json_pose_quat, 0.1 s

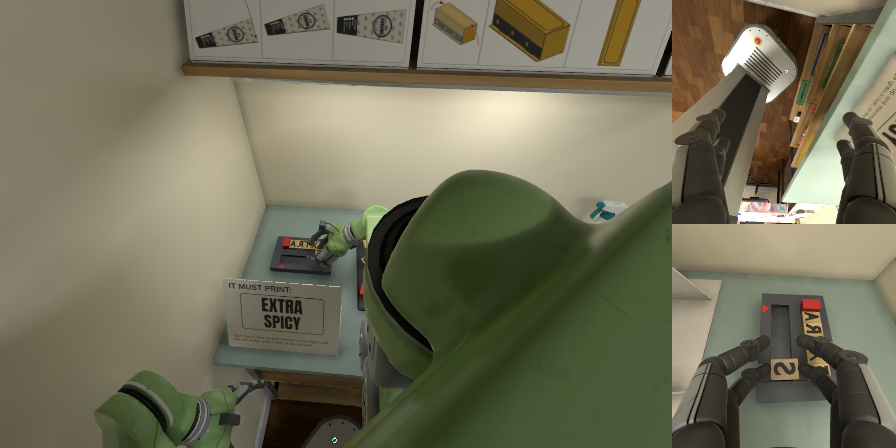R 465 -419 903, 61 33 -72, 56 -82 10, 28, tips 18 -23 147, 18 22 147, -18 24 147, -18 -23 146. L 250 1 968, -22 -21 -95, 69 -72 0, 126, tips 18 74 147, 18 -74 147, -18 -74 147, -18 74 147. Base. Head -50 49. Camera 82 -61 1629, 42 -51 -75, -77 -64 0
{"right": {"position": [0.465, -0.419, 0.903], "rotation": [0.066, -0.879, -0.293, -0.372], "gripper": 0.028, "thumb": [0.018, -0.023, 0.147], "index": [0.018, 0.022, 0.147], "middle": [-0.018, 0.024, 0.147], "ring": [-0.018, -0.023, 0.146]}, "left": {"position": [0.250, 0.001, 0.968], "rotation": [0.056, 0.917, 0.369, -0.141], "gripper": 0.126, "thumb": [0.018, 0.074, 0.147], "index": [0.018, -0.074, 0.147], "middle": [-0.018, -0.074, 0.147], "ring": [-0.018, 0.074, 0.147]}, "base": [0.000, 0.000, 0.000], "head": [-0.874, 0.851]}

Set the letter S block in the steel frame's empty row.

{"right": {"position": [0.467, -0.417, 0.898], "rotation": [0.064, -0.877, -0.298, -0.372], "middle": [-0.018, 0.017, 0.146], "ring": [-0.018, -0.017, 0.145]}}
